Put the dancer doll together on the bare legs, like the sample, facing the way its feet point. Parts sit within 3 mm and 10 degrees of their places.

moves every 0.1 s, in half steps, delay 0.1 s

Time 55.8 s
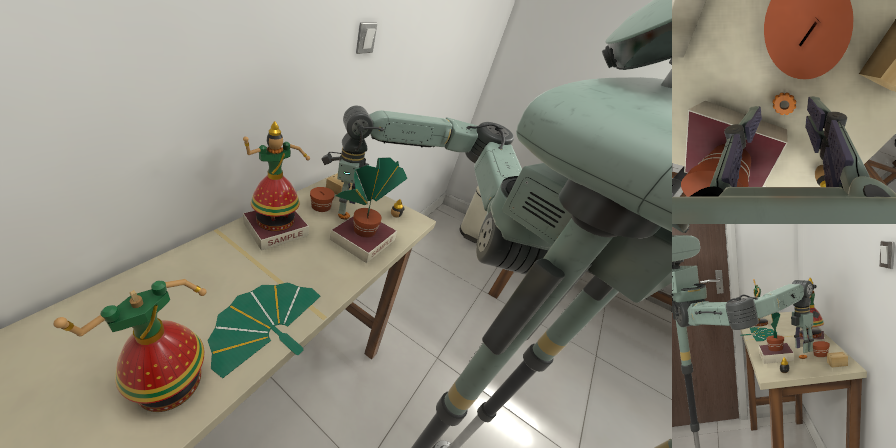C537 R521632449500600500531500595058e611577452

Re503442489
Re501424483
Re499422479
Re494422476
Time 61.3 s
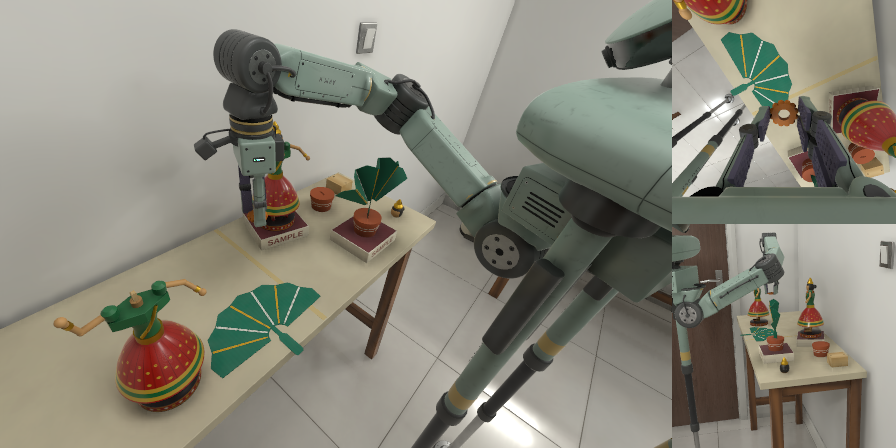C537 R469586361501600500455500589035e532549415

R436480393500472503500
R434480390500472503500
R432480388500472503500
R435484391500472503500
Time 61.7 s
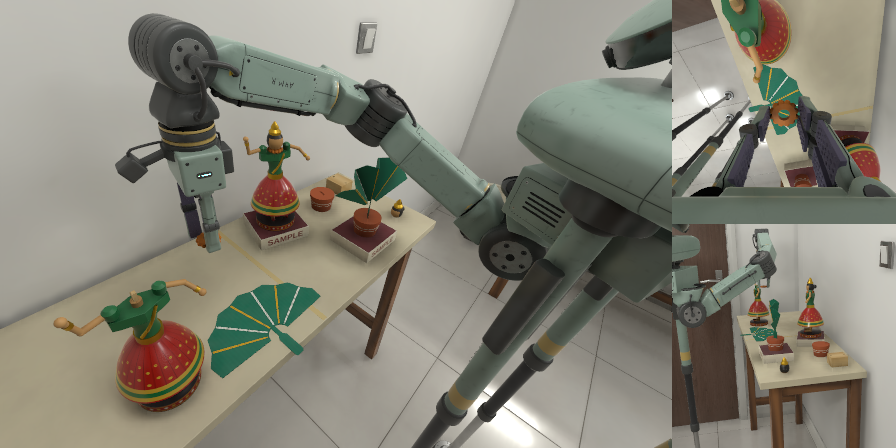C537 R455581337501600500438500578035e518549389

R439494401500474503500
R445508414500478503500
R467524449500486503500
R487534482
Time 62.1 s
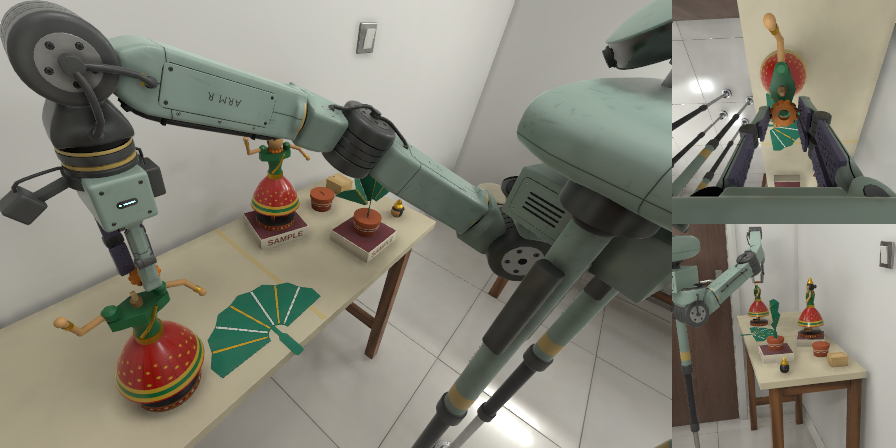C537 R444581317501600500425500566035e513552364

R496524504
hold
hold
hold
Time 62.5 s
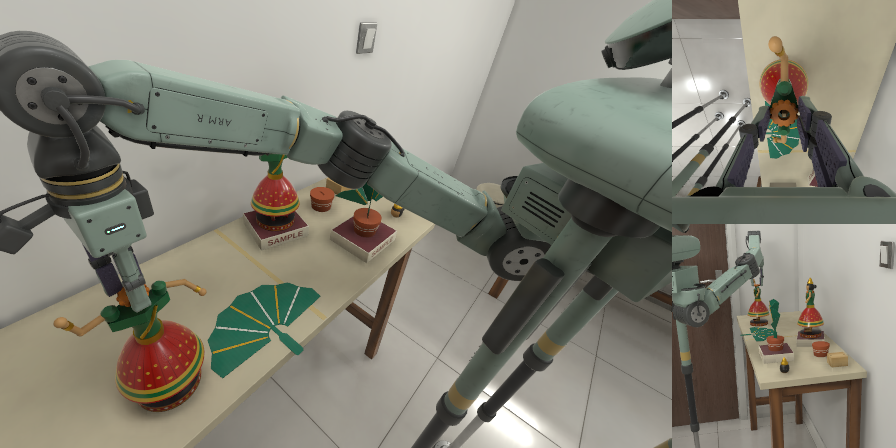C537 R443585317500600500424500565035e512553367

hold
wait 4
R500506500
R500510500
R499512501
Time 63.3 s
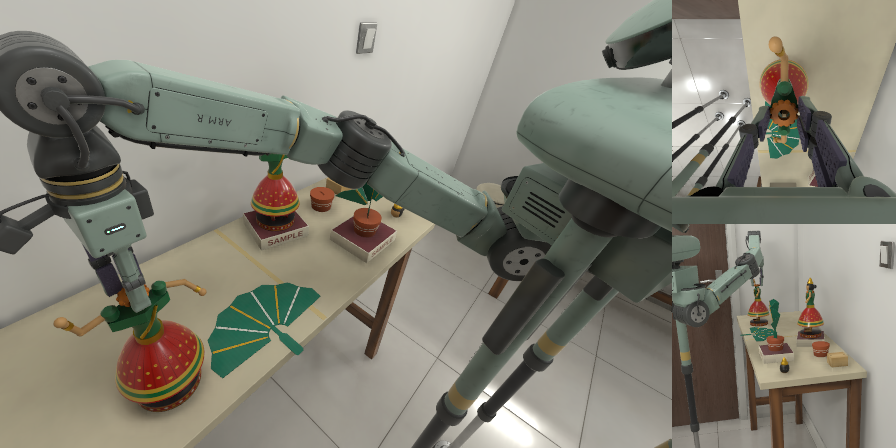C537 R443586317500600500424499565035e512554367

R499512501
R500512500
R500512500
R500508500
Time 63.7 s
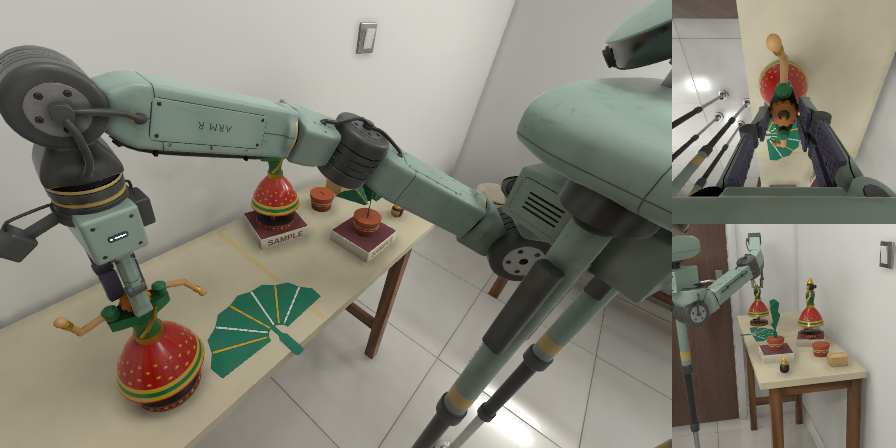C537 R443588317500600500424499565035e512555369

hold
hold
R500500500500500500512
hold
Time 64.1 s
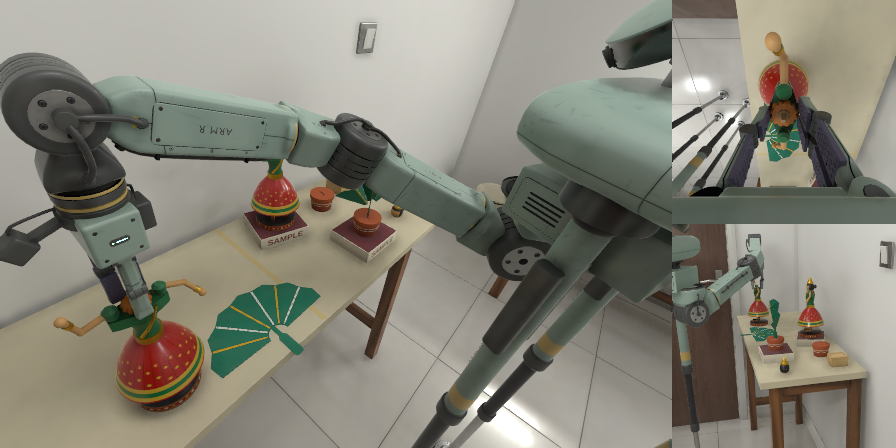C537 R443589317500600500424500565036e511555369

hold
hold
hold
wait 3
R500480500
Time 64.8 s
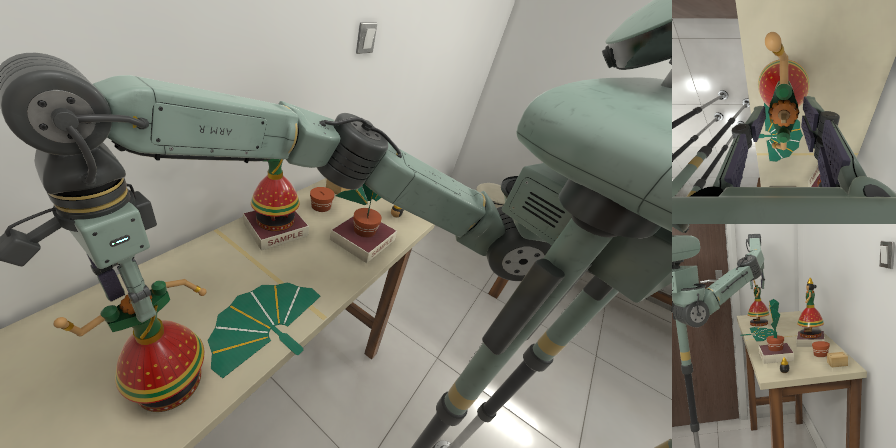C537 R443589317500600500424500565047e511555369

R504462507
R523460536
R542474575
R554494603500502500500
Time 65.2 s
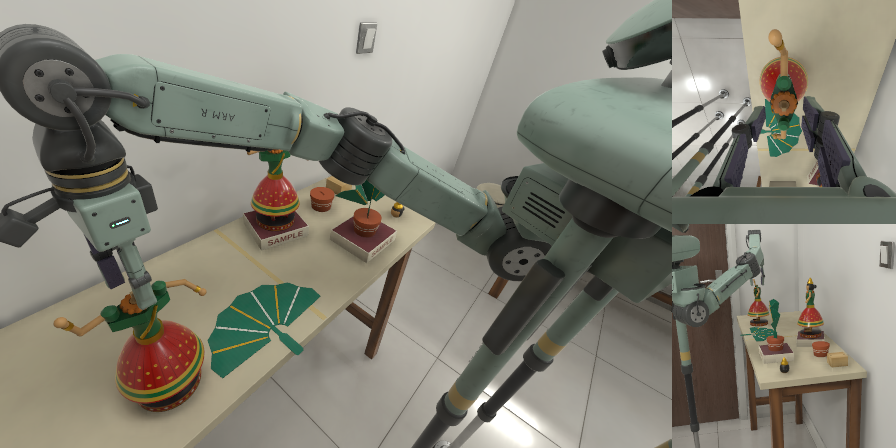C537 R446583322499600500424499565047e514551377

R562508614
R563516616500502497500
R565518617500502497500
R565520614500502497500
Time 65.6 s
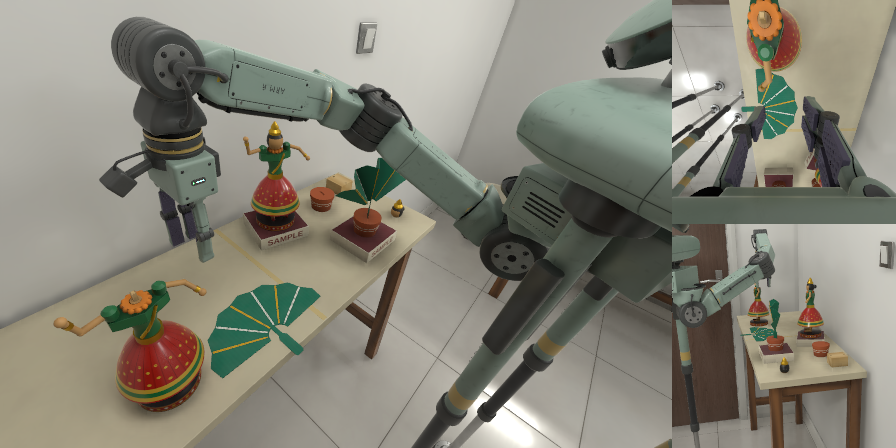C537 R459584345499600500425499566047e525550406

R566522616
R566520616500502497500
R565520617
R563520616500502500500e584528585
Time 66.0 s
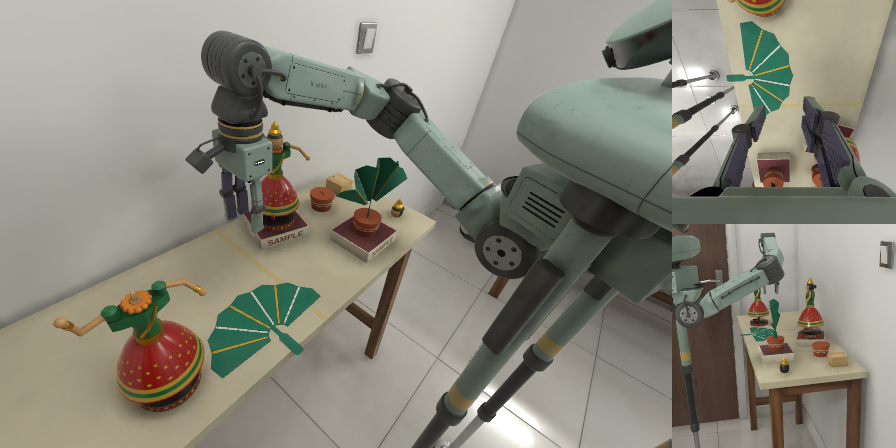C537 R473588369499600500426499567047e542553427

R563520616500502500500
R565520614500502497500
R565520614500502497500
R566520616501504499500e610502545
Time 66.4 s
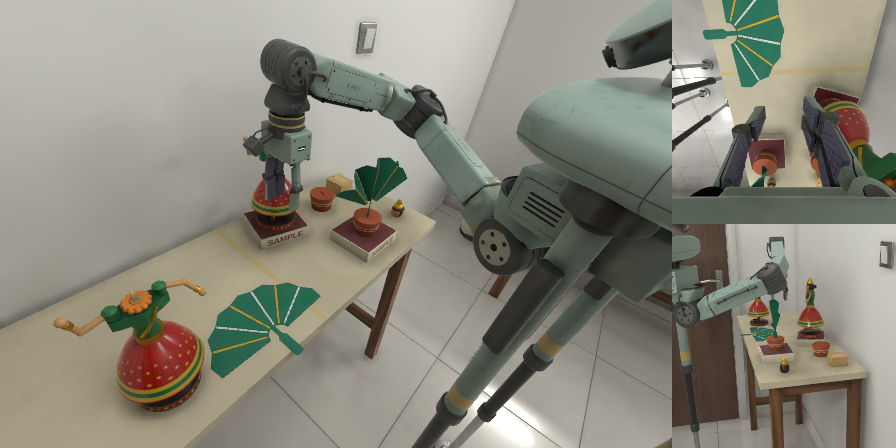C537 R486592394499600500427499568047e562559442

R564520613501506499500e608496534
R568518609500512497500
R574520609499522499500
R581520602500538500500e613506513
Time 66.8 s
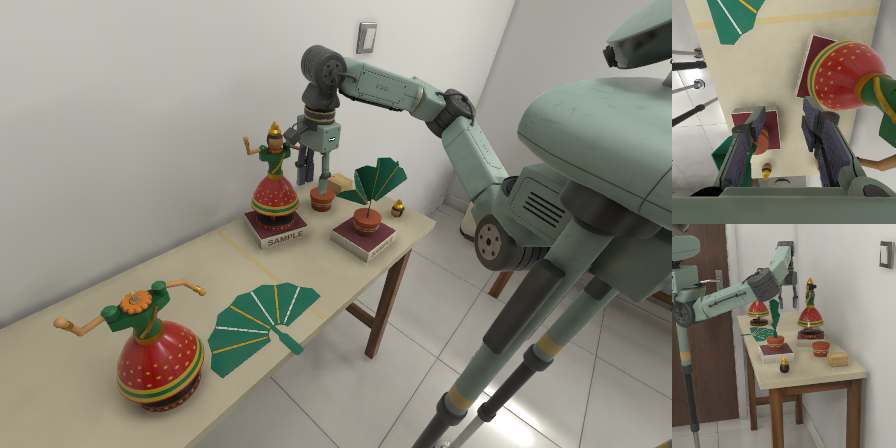C537 R501596418499600500432500573047e585562449

R585518595501552499500e619480496
R587516583501564499500e614478487
R586516573500574500500e604486483
R581514558500578500500e590492479
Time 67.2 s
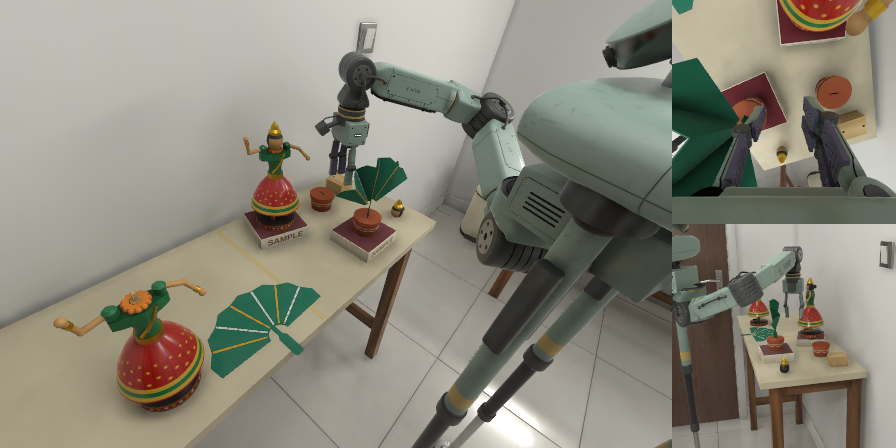C537 R519600437499600500467499594047e610559447

R576512550499580499500e581496479
R571510538499580499500e569502480
R564510531501578499500e563498477
R565510527501580499500
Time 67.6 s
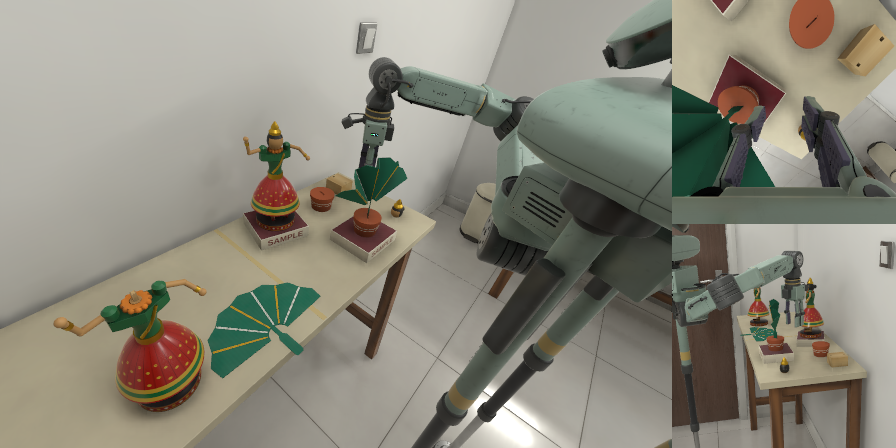C537 R535603447499600500526500597047e626559443

R561508522500578500500
R561512522499580499500
R563518521499580499500
R560526521500578500500e551502469
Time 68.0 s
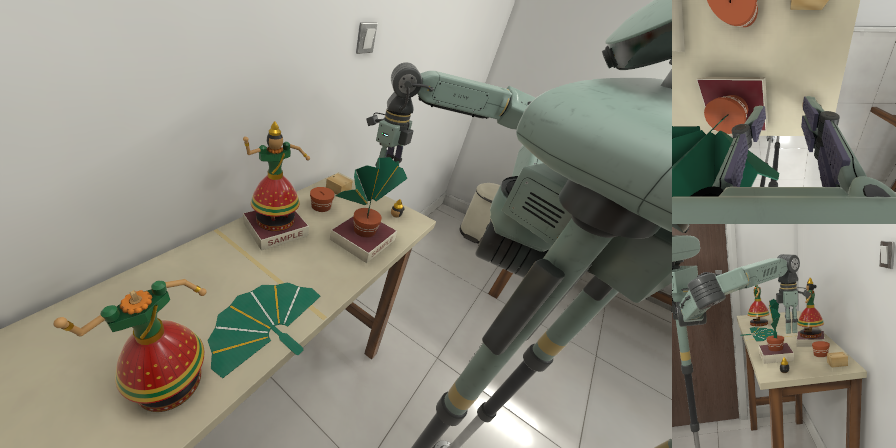C537 R549606452500600500575500566047e638555435

R559534519500578500500e552528479
R555552518500570500500e545534483
R545566516500558500500
R525560509500536500500
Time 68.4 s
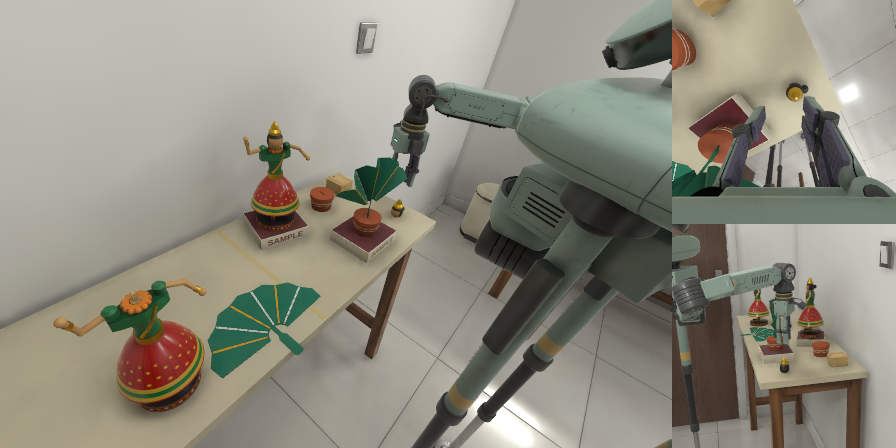C537 R561615456500600500598500518047e648561430

R510544502
R503524500
R500508500500500500500
hold
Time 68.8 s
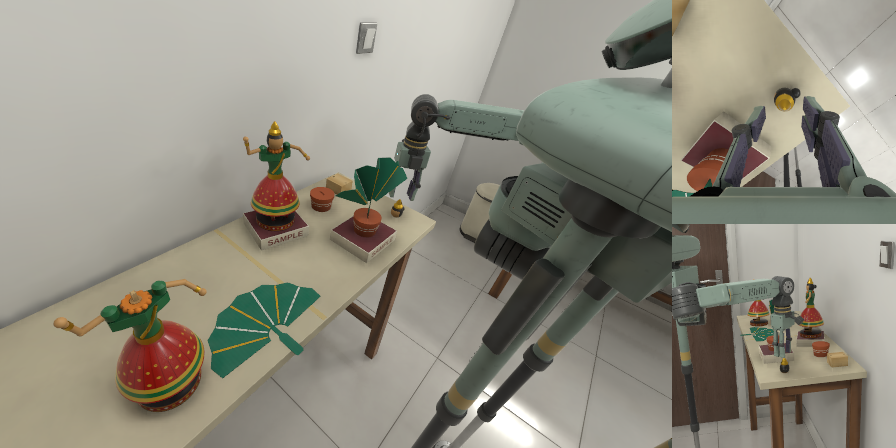C537 R563623457500600500600500507047e650563430

hold
hold
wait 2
R500512500501498499491
R501526501
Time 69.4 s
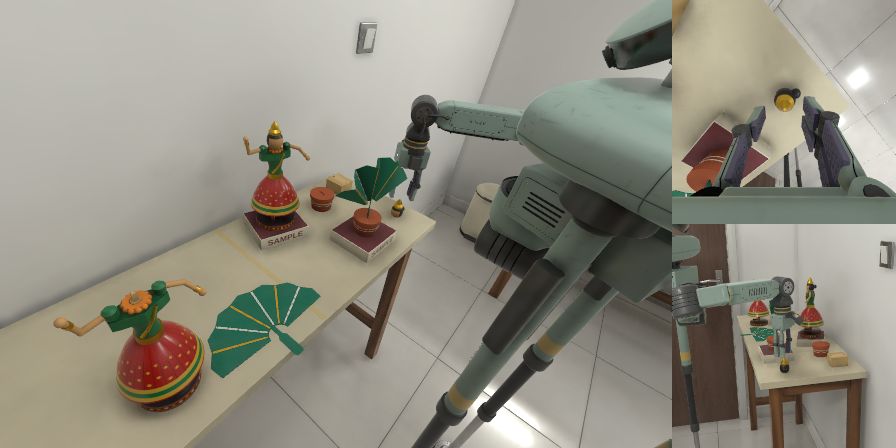C537 R563624457500600500600500507046e650563430

R501536501500498500500
R500540500
R500532500
R500518500
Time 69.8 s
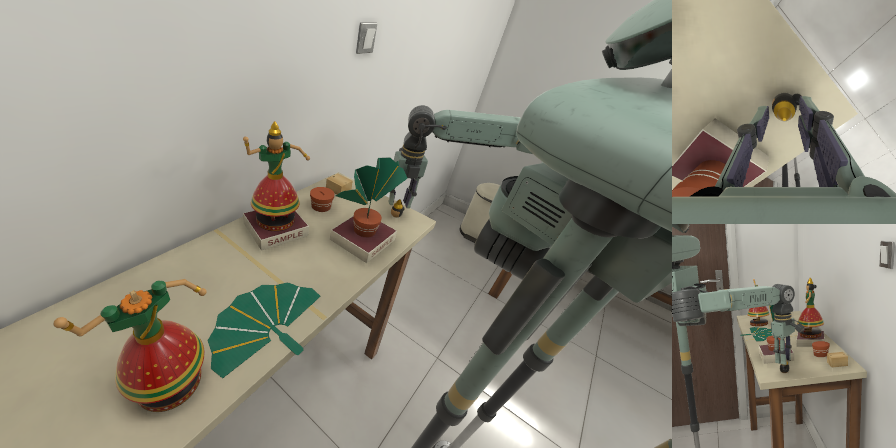C537 R563631457500600500600500508038e650566431

R500508500
hold
R500500500
R500498500500500500482
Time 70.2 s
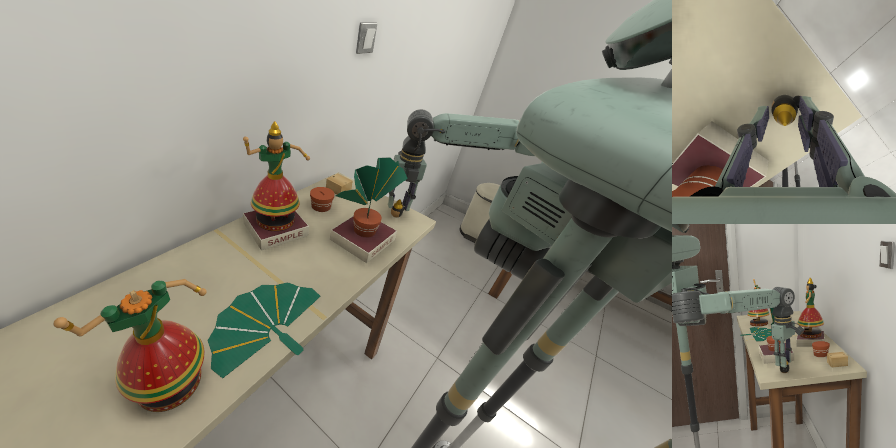C537 R563632457500600500600500508038e650567432

hold
hold
hold
hold
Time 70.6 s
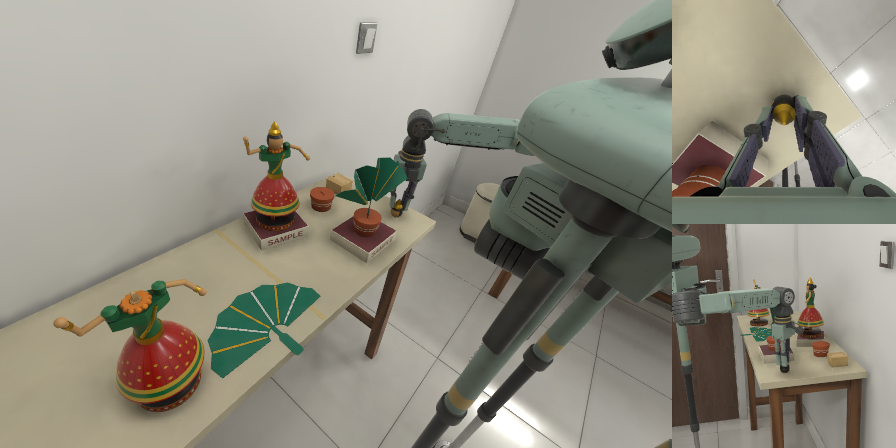C537 R563632457500600500600500508027e650566432

hold
R500500500500500500493
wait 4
R500482500
R500458500
R496426498500496500500
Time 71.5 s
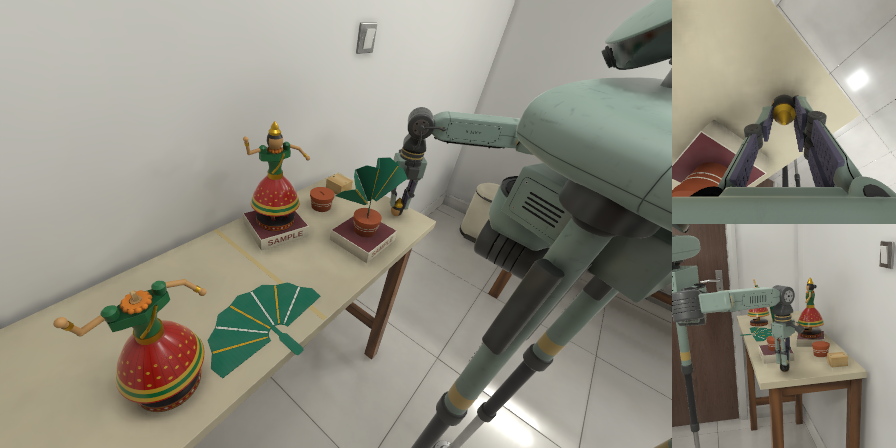C537 R563628457500600501600500508027e650565431

R490402495500488500500
R476386492499476499500
R462386489499464499500e460466515
R445402482499446499500
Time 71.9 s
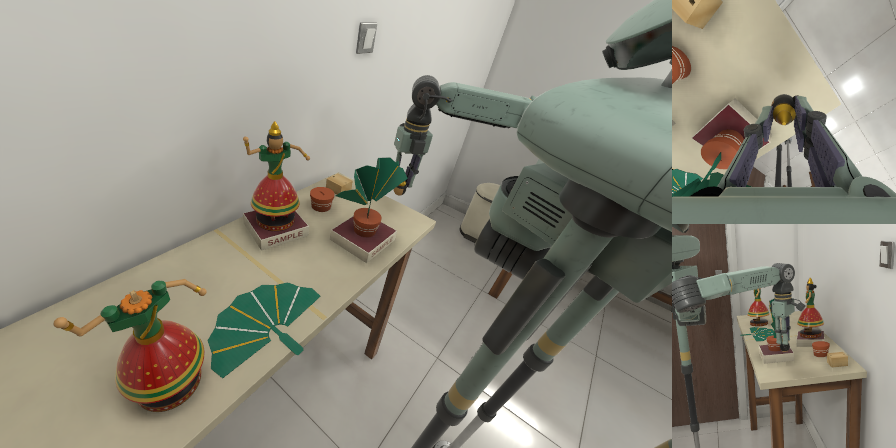C537 R558605455500600500597500525027e645556431

R432422476500432500500
R423448473500424500500
R423468473500424500500
R419482471500422500500
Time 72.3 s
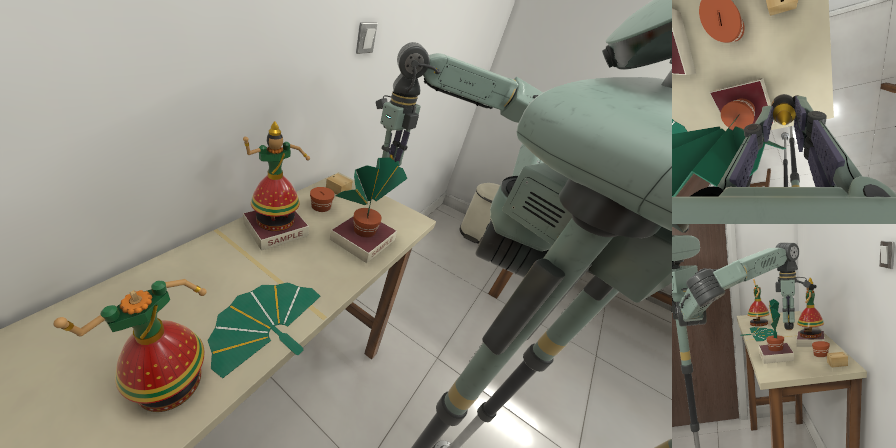C537 R543592450500600500571500570027e630554439

R418488467500424500500
R415488458500424500500
R411486448500424500500
R408486436500428500500
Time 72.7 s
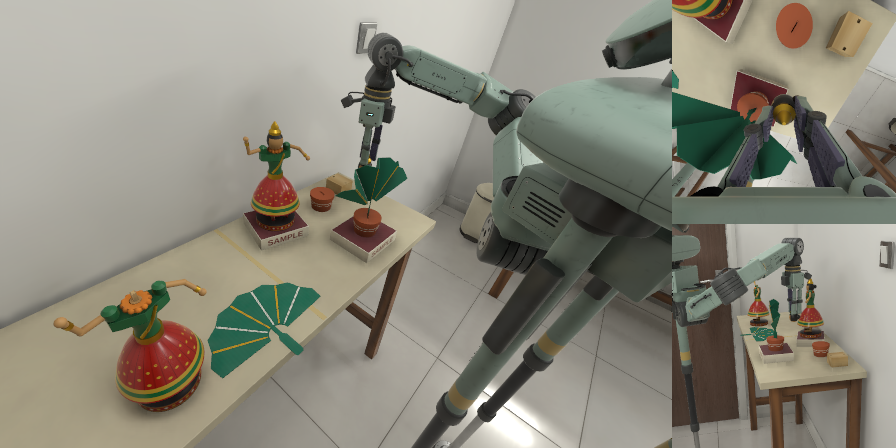C537 R525590441501600500522500598027e611555446

R404484425500434503500
R410484417500446503500
R416482409499456501500
R423482402500470500500
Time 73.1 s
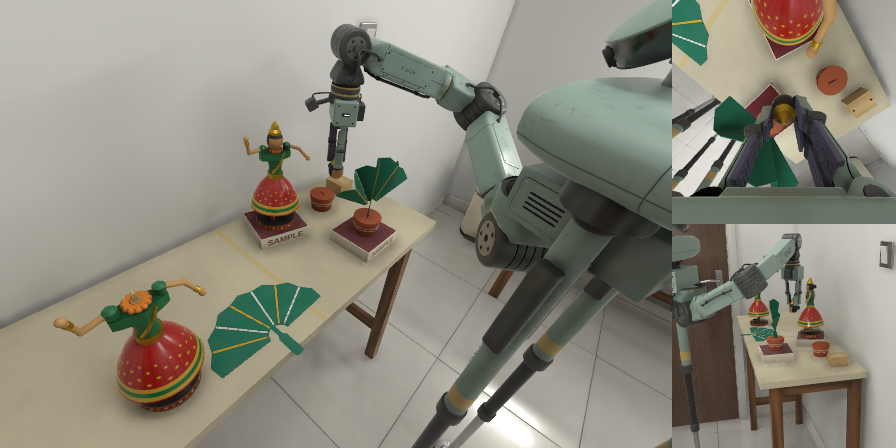C537 R505586424500600500480500598027e588553446

R428482398500480500500
R432482394500490503500
R436482390500496503500
R439484390499498501500
